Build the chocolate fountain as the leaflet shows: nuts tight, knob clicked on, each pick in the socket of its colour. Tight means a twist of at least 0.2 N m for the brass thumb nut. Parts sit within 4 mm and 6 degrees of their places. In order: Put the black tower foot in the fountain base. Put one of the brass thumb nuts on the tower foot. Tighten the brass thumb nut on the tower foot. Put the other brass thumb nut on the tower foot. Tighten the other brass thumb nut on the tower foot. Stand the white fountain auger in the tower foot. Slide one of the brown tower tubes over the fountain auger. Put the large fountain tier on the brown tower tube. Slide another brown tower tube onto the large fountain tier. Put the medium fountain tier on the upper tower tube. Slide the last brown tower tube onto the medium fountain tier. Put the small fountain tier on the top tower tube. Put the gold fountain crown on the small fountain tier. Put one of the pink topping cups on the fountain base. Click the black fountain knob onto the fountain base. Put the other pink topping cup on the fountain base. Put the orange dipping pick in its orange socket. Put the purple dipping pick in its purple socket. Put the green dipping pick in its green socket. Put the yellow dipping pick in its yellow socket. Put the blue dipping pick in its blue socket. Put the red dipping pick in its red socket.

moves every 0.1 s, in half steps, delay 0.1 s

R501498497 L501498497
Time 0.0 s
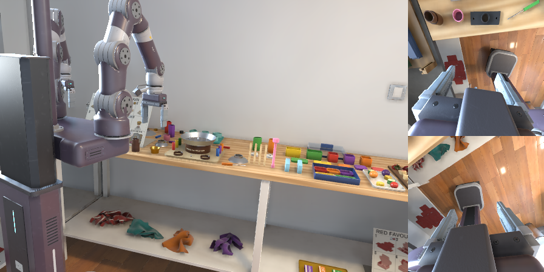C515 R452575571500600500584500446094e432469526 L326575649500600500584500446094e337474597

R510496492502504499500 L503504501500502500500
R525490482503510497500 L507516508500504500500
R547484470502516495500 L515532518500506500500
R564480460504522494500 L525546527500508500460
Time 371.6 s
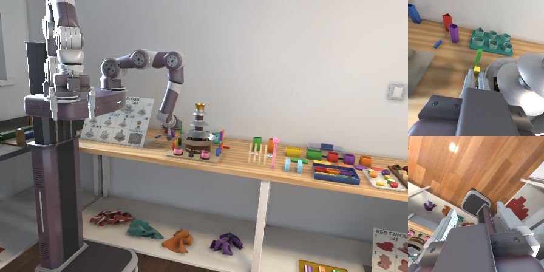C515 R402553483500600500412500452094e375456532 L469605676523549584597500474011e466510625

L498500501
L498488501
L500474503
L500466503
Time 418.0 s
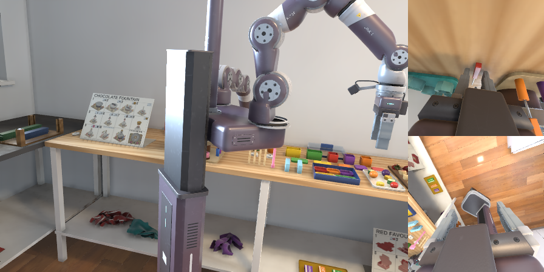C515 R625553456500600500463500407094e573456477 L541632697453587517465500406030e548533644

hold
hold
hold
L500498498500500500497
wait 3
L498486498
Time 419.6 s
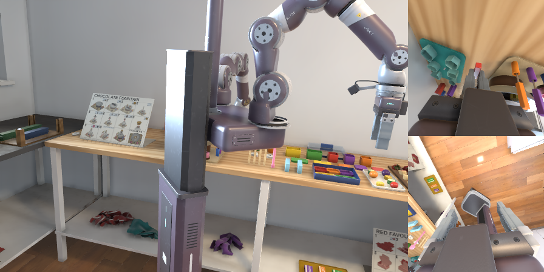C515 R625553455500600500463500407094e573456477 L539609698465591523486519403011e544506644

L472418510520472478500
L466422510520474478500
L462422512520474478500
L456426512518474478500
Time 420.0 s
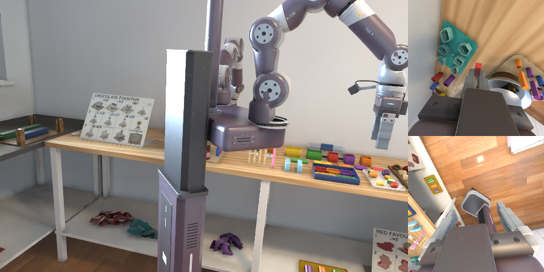C515 R625553456500600500463500407094e573456477 L534592701474592531509534406011e536489640

L450430510518472478500
L444436508518472478500
L440438506520474480500
L436442502520474480500
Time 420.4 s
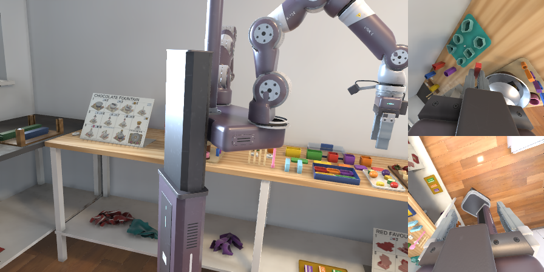C515 R625553456500600500463500407094e573456477 L523578703482590539534543416011e526477635

L432448498520474478500
L428454494520474478500
L426458488518474478500
L424462482518474480500
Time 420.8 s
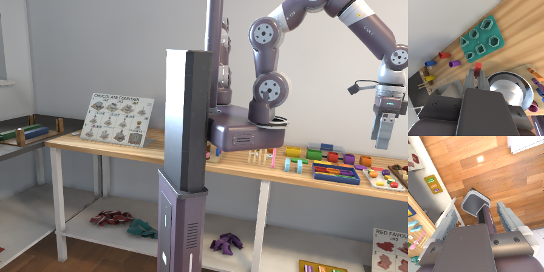C515 R625553455500600500463500407094e573456477 L508568703488586550555547431011e516468628

L424470476520474480500
L426478468520474478500
L428484460520474478500
L432492452518474480500
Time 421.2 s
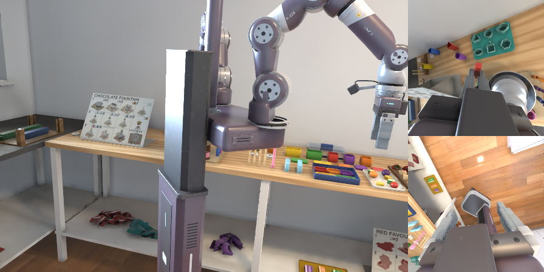C515 R625553455500600500463500407094e573456477 L493562698491580560574545450011e507465618

L436502446518474480500
L440510442518474478500
L446516440518474478500
L452524438518472478500
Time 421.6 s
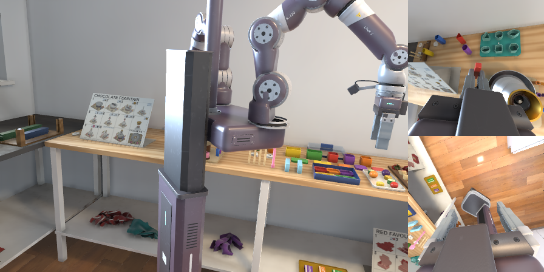C515 R625553455500600500463500407094e573456477 L479563687491572569588538472011e501468606

Re500498500 L458532438520472478500e486534460
L464542438520474478500e480532480
L470548442518474480500e468528498
L474556448518474480500e460534516
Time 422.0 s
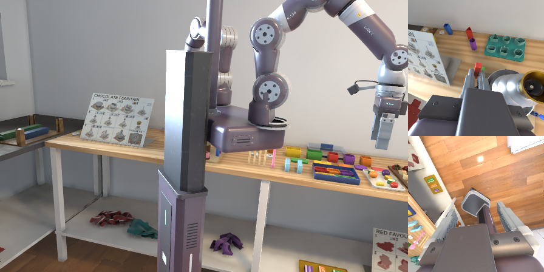C515 R625553455500600500463500407094e573456477 L471570674488563577597525494011e497474599

L480566454518474478500
L486568466520474478500
L492570474520474480500
L496564484516478484500
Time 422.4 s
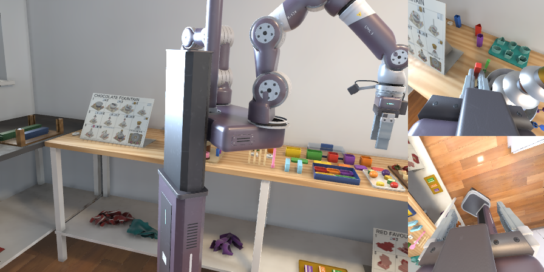C515 R624553455500600500463500407094e573456477 L466584665482554582598509515011e489484602

Re496506502 L500550492510484488500e490538514
L500534498506492494500
L502520500
L502508500
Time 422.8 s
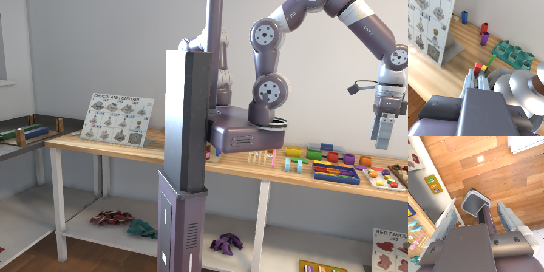C515 R625553455501600500463500407094e573456477 L466593664478550584597500525011e485496606

L502502500500500500500
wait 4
L502498500
hold
L502500500
hold
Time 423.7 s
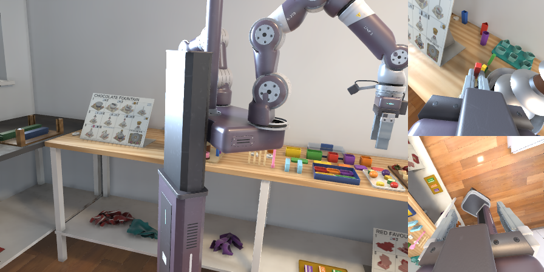C515 R624553455500600500463500407094e573456477 L466594664478550584597500525011e485498606

hold
L502506502
L504514504500500498500e490514516
L502520502
L500524500
